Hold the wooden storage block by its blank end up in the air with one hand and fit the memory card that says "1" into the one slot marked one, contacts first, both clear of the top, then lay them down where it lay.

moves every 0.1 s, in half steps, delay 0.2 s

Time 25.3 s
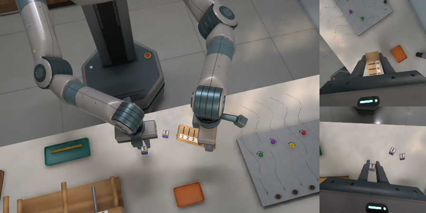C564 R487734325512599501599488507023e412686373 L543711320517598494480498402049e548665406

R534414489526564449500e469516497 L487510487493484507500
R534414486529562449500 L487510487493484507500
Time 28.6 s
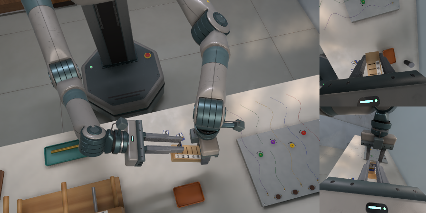C564 R518699314594535506511487402023e415701381 L537719312506599488511487401049e542669403

R496502501
hold
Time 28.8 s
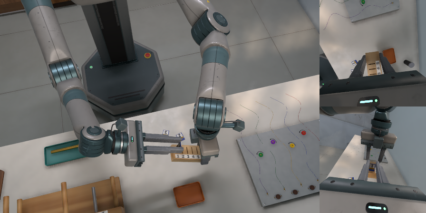C564 R518699314594535506511487402023e415701381 L537719312506599488511487401049e542668403

hold
hold
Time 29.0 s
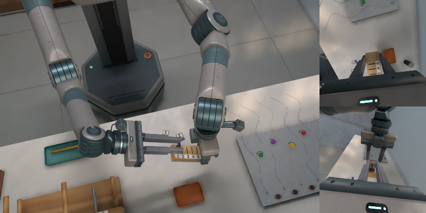C564 R518700314594535506511487402023e415702381 L537719312506599488511487401049e542668403

R497498503
hold
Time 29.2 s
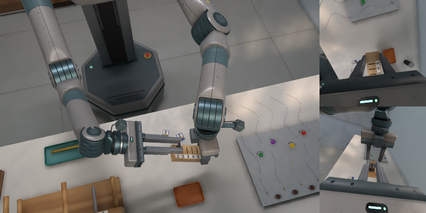C564 R518700314594535506511487402023e415702381 L537719312506599488511487401049e542668403

hold
R497500503
R496502501
R494506500
R494508500
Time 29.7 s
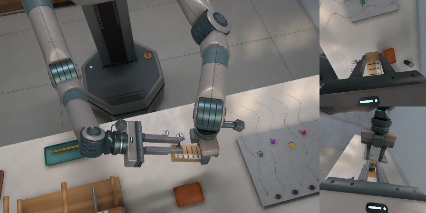C564 R518700314594535506511487402023e415702381 L537719312506599488511487401049e542669403

R494510500
R493508501
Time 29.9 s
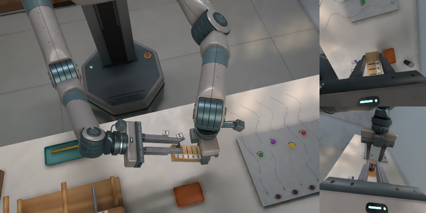C564 R518701314594535506511487402023e415702381 L537719312506599488511487401049e542669403

R493506501
R496504501
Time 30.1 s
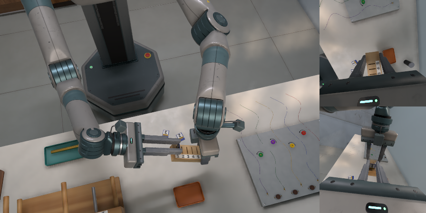C564 R517702313594535506511487402023e415702381 L537719312506599488511487401049e542669403

hold
R497500503
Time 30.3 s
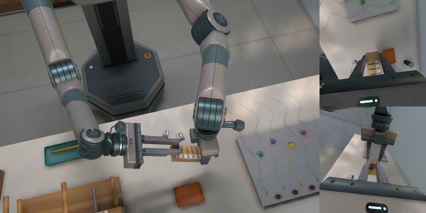C564 R517703313594535506511487402023e414703381 L537719312506599488511487401049e542669403

hold
R497498503
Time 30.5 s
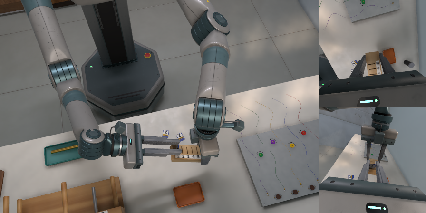C564 R517703313594534506511487402023e414703381 L537719312507599488511487401049e542669403

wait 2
R497498503499500501517
hold
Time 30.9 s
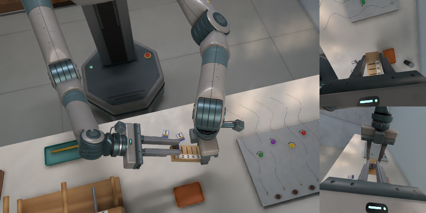C564 R517703313594534506511487402023e414703381 L537719312507599488511487401049e542669403

hold
hold
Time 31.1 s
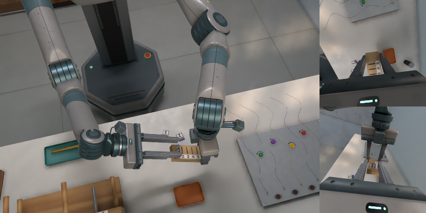C564 R517703313594535506511487402040e414703381 L537719312506599488511487401049e542668403

R491492503
R482482501
R465470501 L490498504500504500500
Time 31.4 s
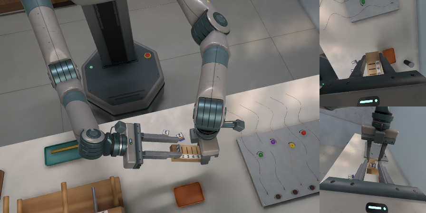C564 R517703313593535506512486402040e414703381 L537719312506599488511487401049e542668403

R450458501 L479502504499512499500
R434446501 L467506504499522499500
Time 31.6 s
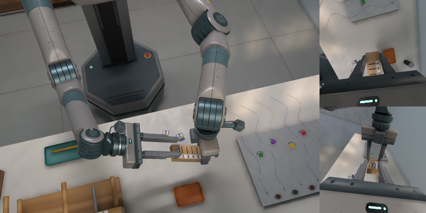C564 R515702313593535506511486402040e413703381 L537719312506599488511487401049e542669403

R421438500501500499500 L463508505497536500500
R412432497 L462510504496548499500
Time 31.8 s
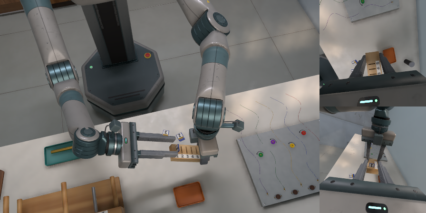C564 R511698313593535506511486402040e410703380 L536719312506599487507487401049e543669404

R410428497 L459510504494560497500
R414430498 L456510504494568497500e503520506
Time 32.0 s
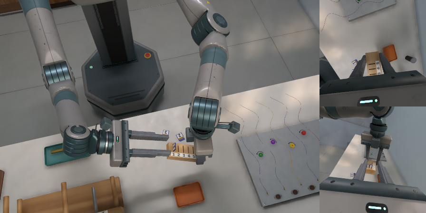C564 R505694313594535506511487402040e406703379 L533720312505599486497486401049e543671404

R422438498 L456510504493570496500e501522504
R438450500 L455512505493572496500
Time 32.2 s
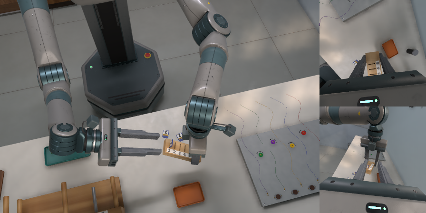C564 R498688312594535506511487401040e402703377 L529721312504599484480485403049e544672405

R452462500 L453512504492572494500
R467474501 L455512505492572491500
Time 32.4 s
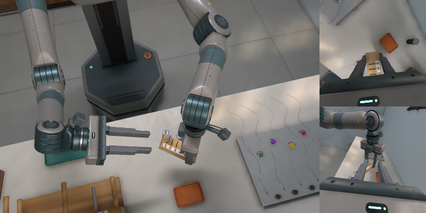C564 R491683312594535506511487401040e399701376 L526722312501598481461483410049e545674406

L455512503489572491500
L456512504490572490500
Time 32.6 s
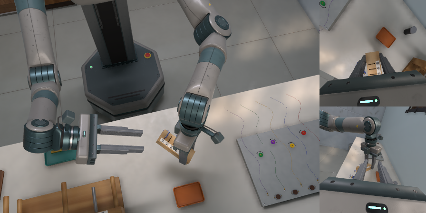C564 R488680311594535506511487401040e397700375 L522723312499598479443482420049e546676407

L456512504487572490500
L456514504489572489500
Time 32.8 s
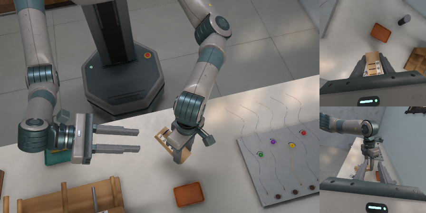C564 R486679311594535506511487402040e397700375 L520724312498597477431482430049e547676407

L456516504487572487500e500520506
Re494496497 L456518504487572487500
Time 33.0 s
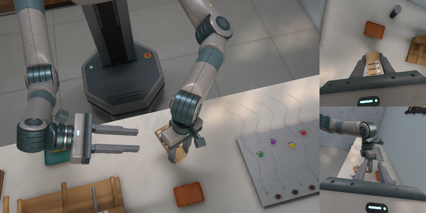C564 R486679311594535506511487402040e397700375 L515726312495596474415483451049e548678408

L459520504486572486500
L463524503485570487500
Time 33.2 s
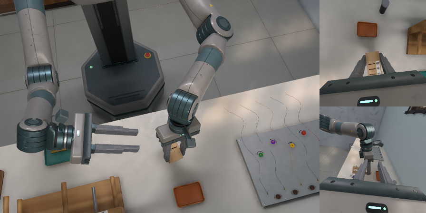C564 R486679311594535506511487402040e397700375 L512727312493596472406485470049e548679409

L467528504483570486500
L473534504483564486500
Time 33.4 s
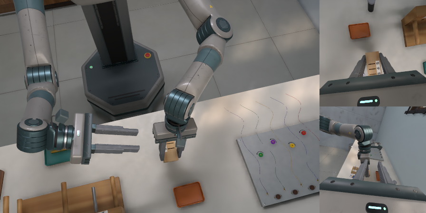C564 R486679311594535506511487402040e396700375 L509729312492595470402487485049e548680409

L480544503486556486500
L486550503490540490500
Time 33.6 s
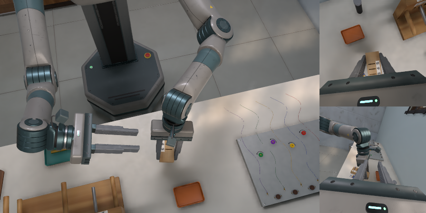C564 R486679311594535506511487402040e396700375 L506731312489594468401491505049e549682410

L492552500494524494500
L496546501
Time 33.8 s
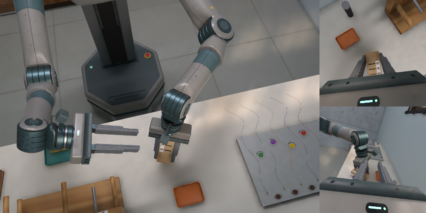C564 R486679311594535506511487402040e396700375 L504736312487593465403496526049e550684412

L497534503
L497518503
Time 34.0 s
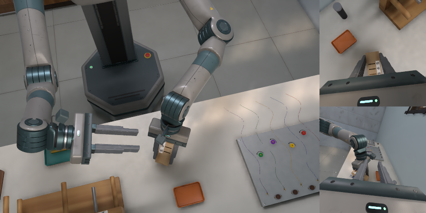C564 R486679311594535506511487402040e396700375 L504740312486593465405498532049e550686412

hold
hold
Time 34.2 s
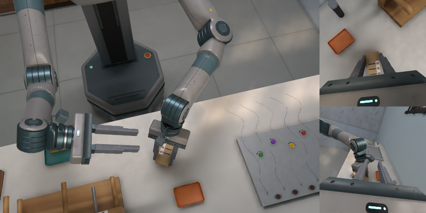C564 R486679311594535506511487402040e396700375 L504743312486593465405498533049e550687413

L500498503
L500498503
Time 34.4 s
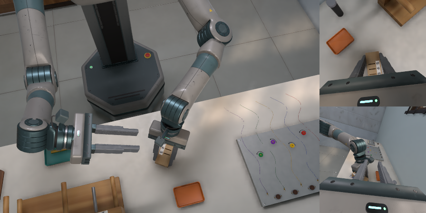C564 R486679311594535506511487402040e396700375 L504744312486593465406498533049e550688413

hold
hold
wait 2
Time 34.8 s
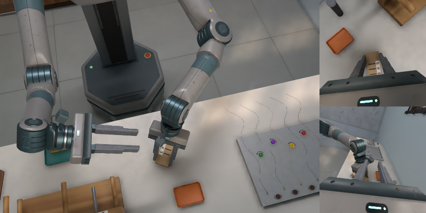C564 R486679311594535506511487402040e396700375 L504744312486593465405498533049e550688413

R500496503
hold
hold
R500498503 L499498501499500499515
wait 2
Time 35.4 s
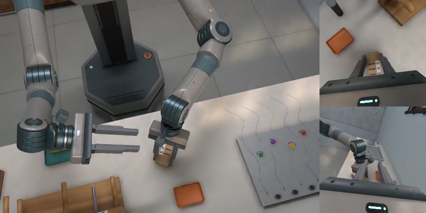C564 R486679311594535506511487402040e396700375 L504744312486593465405499533049e550688413

hold
L501488507
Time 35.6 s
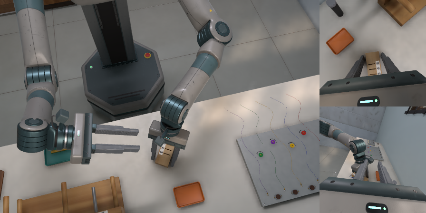C564 R486679311594535506511487402040e396700375 L504744312487592464405499533064e550688413

L504470513
L507444524
L510424538e527476507
